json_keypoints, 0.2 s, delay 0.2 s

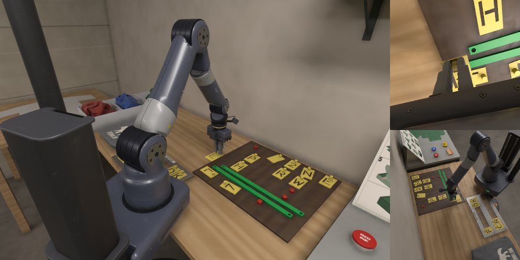R 476 -87 81, 0 -3 -100, -41 -91 2, 11. Base. Camera -352 -372 625, 80 40 -45, 44 -90 -1
{"arm": {"points": [476.2, -84.1, 201.4, 482.9, -73.3, 81.1, 470.1, -101.5, 81.8]}, "base": [0.0, 0.0, 0.000]}

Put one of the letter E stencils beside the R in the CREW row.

{"arm": {"points": [436.1, 3.9, 201.9, 441.7, 13.5, 81.7, 430.5, -11.0, 82.2]}, "base": [-0.1, 0.1, 0.000]}
